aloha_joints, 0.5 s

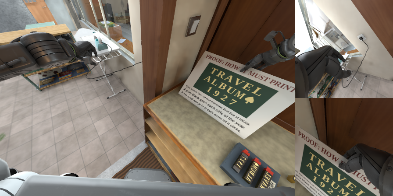R joints 130 71 -122 87 90 -65 62, 564 -441 261, 10 39 -92, 77 -62 -17, 1, tips 13 33 104, 18 48 106, 2 45 105, -11 43 102, -23 42 91. L joints 123 72 -108 126 48 -60 68, 544 261 309, 47 0 -88, -88 0 -47, 18, tips 12 -17 104, 12 -61 106, 6 -36 63, -8 -34 56, -17 -33 50. Torso joints 729. Base. Camera 131 3 536, 65 3 -76, 5 -100 0
[2.140, 1.248, -1.884, 2.203, 0.841, -1.040, 1.190, 0.23, 0.012, -0.017, 0.104, 0.012, -0.061, 0.106, 0.006, -0.036, 0.063, -0.008, -0.034, 0.056, -0.017, -0.033, 0.050, 2.265, 1.248, -2.125, 1.517, 1.570, -1.143, 1.086, 0.01, 0.013, 0.033, 0.104, 0.018, 0.048, 0.106, 0.002, 0.045, 0.105, -0.011, 0.043, 0.102, -0.023, 0.042, 0.091, 0.729, 0.000, 0.000, 0.000]

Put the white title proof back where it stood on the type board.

[2.140, 1.248, -1.884, 2.203, 0.841, -1.040, 1.190, 0.23, 0.012, -0.017, 0.104, 0.012, -0.061, 0.105, 0.006, -0.036, 0.063, -0.008, -0.034, 0.056, -0.017, -0.033, 0.050, 2.265, 1.248, -2.125, 1.520, 1.569, -1.144, 1.089, 0.47, 0.013, 0.014, 0.104, 0.018, 0.066, 0.105, 0.003, 0.064, 0.105, -0.011, 0.061, 0.102, -0.023, 0.066, 0.092, 0.730, 0.000, 0.000, 0.000]
